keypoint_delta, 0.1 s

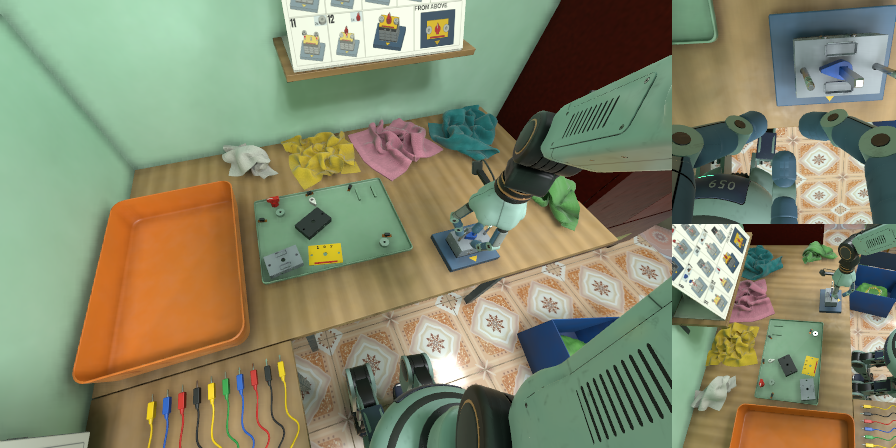R 295 491 308, -1 100 5, 95 3 -31, 26, tips 0 -22 147, 18 10 147, -17 10 147. Base. Camera 633, 0 83 56, 100 0 0

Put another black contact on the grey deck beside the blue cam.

R493492515497501489508499485t500498500i502501500m497502500 B500500500
